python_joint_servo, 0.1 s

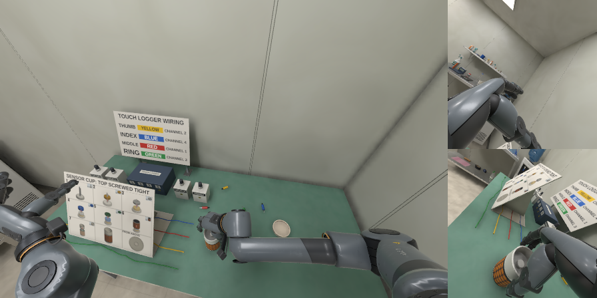R joints 27 45 -75 116 13 -48 40, 411 1 99, 1 -2 -100, 66 75 -1, 79, tips 17 -1 124, 28 94 125, 6 94 125, -13 40 66. L joints -34 15 -1 137 -78 -43 154, 429 386 469, 99 12 -3, 10 -92 -38, 96, tips 17 13 122, 29 -106 123, 6 -107 125, -18 -107 121. Torso joints 794. Base. Camera 134 -12 778, 75 -10 -65, -13 -99 0
right.servo_j([0.468, 0.778, -1.316, 2.016, 0.220, -0.835, 0.693])
right.gripper.move(0.079)
right.move_thumb(0.017, -0.001, 0.124)
right.move_index(0.028, 0.094, 0.125)
right.move_middle(0.006, 0.094, 0.125)
right.move_ring(-0.013, 0.040, 0.066)
left.servo_j([-0.595, 0.255, -0.013, 2.397, -1.368, -0.750, 2.686])
left.gripper.move(0.096)
left.move_thumb(0.017, 0.013, 0.122)
left.move_index(0.029, -0.106, 0.123)
left.move_middle(0.006, -0.107, 0.125)
left.move_ring(-0.018, -0.107, 0.121)
torso.move(0.794)
base.move(0.000, 0.000, 0.000)

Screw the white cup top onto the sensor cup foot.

right.servo_j([0.673, 0.859, -1.438, 2.005, 0.561, -0.637, 0.357])
right.move_index(0.028, 0.095, 0.125)
right.move_ring(-0.013, 0.040, 0.067)
